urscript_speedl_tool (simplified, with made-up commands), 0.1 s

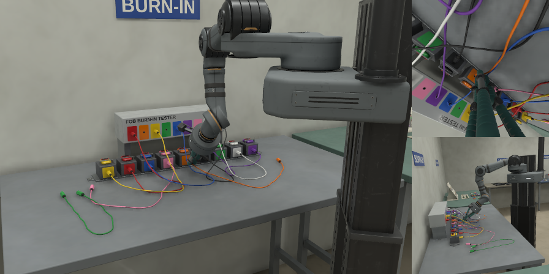R -50 483 1427, -28 69 66, 26 72 -64, 8. Base. Camera 526, 0 26 96, 100 0 0

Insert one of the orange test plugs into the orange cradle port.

speedl(in_tool([-0.001, -0.026, 0.020, 0.00, 0.00, 0.00]), a=5)
rq_move(255)
set_base([0.000, 0.000, 0.00])
